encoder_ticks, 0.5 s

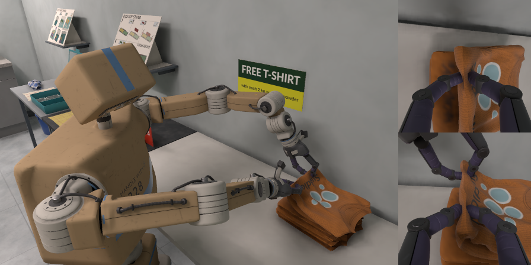R joints 92 -13 -122 58 -4 -20 -152, 580 177 933, 64 65 -40, 72 -70 1, 1, tips 0 -10 144, 0 8 144. L joints 97 19 -89 52 -68 -14 -100, 645 245 936, 51 -2 -86, 66 -64 40, 2, tips 0 11 145, 0 -8 144. Torso joints 451. Base. Camera 365 -723 1579, -10 89 -44, 99 9 -5
3093,1897,659,2713,1998,1823,313,1,0,-10,144,0,8,144,3146,2266,1036,2645,1279,1889,915,2,0,11,145,0,-8,144,451,0,0,2048

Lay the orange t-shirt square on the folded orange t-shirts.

3055,1887,656,2694,2026,1824,317,0,0,14,130,0,-25,122,3139,2256,1019,2628,1261,1890,906,0,0,-14,131,0,25,122,451,0,0,2048
